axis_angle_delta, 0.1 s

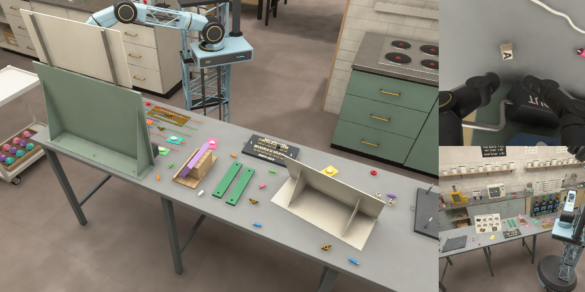R 156 -887 107, 22 1 -97, 36 93 10, 26, tips 0 -26 176, 30 125 157, 0 23 178, -30 124 157. Base. Camera 1905 -543 1192, -71 23 -66, 31 95 -1

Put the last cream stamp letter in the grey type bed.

position: 0.0 -0.1 -1.2; rotation: -0.96 0.05 -0.26 0.7; gripper: 2.7; thumb: 0.0 -0.1 0.0; index: 0.0 -0.1 0.0; middle: 0.0 0.0 0.0; ring: 0.0 0.0 0.0
base: 0.0 0.0 0.0
